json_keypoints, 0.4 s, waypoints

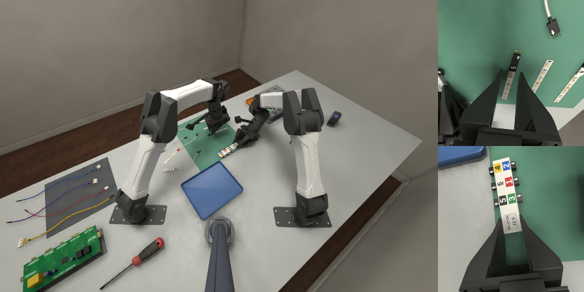R 378 -73 16, -39 52 -76, 80 61 0, 25. L 447 47 29, 9 -14 -99, 88 47 1, 24. Camera -87 1 634, 59 1 -81, 2 -100 0
{"right": {"points": [425.2, -135.0, 107.0, 360.4, -86.5, 15.7, 396.1, -59.3, 15.8]}, "left": {"points": [436.3, 64.3, 147.3, 466.2, 57.8, 29.2, 427.3, 37.2, 28.7]}}

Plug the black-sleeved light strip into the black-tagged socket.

{"right": {"points": [425.4, -134.0, 106.8, 364.4, -83.3, 15.1, 392.1, -62.0, 15.1]}, "left": {"points": [442.1, 67.6, 131.0, 471.1, 59.7, 12.8, 432.2, 39.0, 12.9]}}
